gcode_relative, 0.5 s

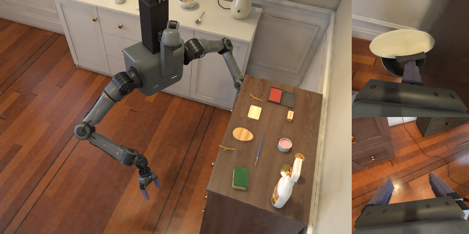R 455 -367 554, 57 -6 -82, 26 -93 24, 94. L 399 605 507, 56 37 -74, 55 -84 0, 0. Base. Camera 1142 -745 2236, -49 38 -78, 61 80 1

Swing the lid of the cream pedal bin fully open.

T2 G91 G1 X52.5 Y71.2 Z68.9 A-0.8 B1.0 C3.7 S0.0
